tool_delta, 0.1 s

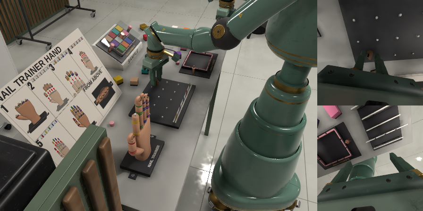R 311 586 1208, 0 100 0, 49 0 87, 110. L -5 658 895, 1 100 0, -62 1 -79, 28. Base. Camera 693, 1 67 75, 100 -1 0

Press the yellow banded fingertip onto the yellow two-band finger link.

R500500500 L500499502500500500472 B500500500
